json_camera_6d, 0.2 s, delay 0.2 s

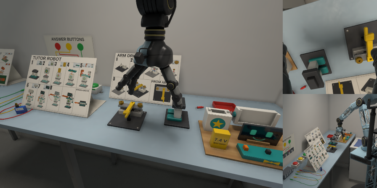R 37 3 454, -1 91 41, -85 -22 48, 152, tips 0 -93 176, 30 124 158, 0 90 178, -30 124 158. Base. Camera 369, 0 -91 -41
{"arm": {"position": [0.037, 0.003, 0.454], "rotation": [-0.527, 0.343, -0.777, -0.850, -0.219, 0.480], "gripper": 0.152, "thumb": [0.000, -0.093, 0.176], "index": [0.030, 0.124, 0.158], "middle": [0.000, 0.090, 0.178], "ring": [-0.030, 0.124, 0.158]}, "base": [0.000, 0.000, 0.000]}

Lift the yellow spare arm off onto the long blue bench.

{"arm": {"position": [0.032, 0.001, 0.458], "rotation": [-0.513, 0.347, -0.785, -0.858, -0.213, 0.466], "gripper": 0.140, "thumb": [0.000, -0.082, 0.176], "index": [0.030, 0.125, 0.156], "middle": [0.000, 0.079, 0.178], "ring": [-0.030, 0.125, 0.156]}, "base": [0.000, 0.000, 0.000]}
